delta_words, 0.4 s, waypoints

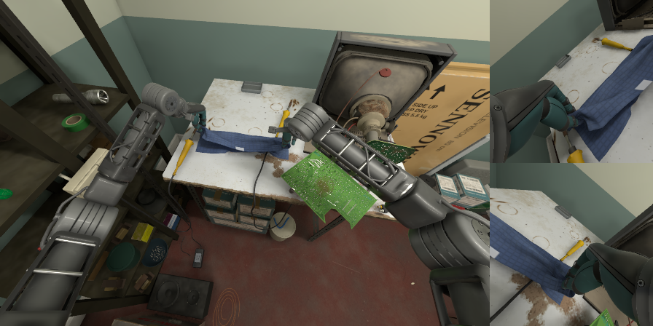R 152 488 436, 1 100 2, 12 -2 99, 0, tips 21 39 125, 21 53 126, 5 45 124, -13 47 122. L -173 488 511, 0 100 1, -41 1 -91, 0, tips 15 -40 125, 22 -53 126, 5 -48 124, -13 -47 121. Base. Head 8 55. Camera 1320, 0 82 57, 100 0 0

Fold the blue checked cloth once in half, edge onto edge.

R right 1 up 75 near 13 tipaway 1t501546471i496469483m501491494r500500500 L right 1 up 75 near 20 tipaway 2 tipright 1t507455471i497530484m499511493r500499500 B500500500 E500500
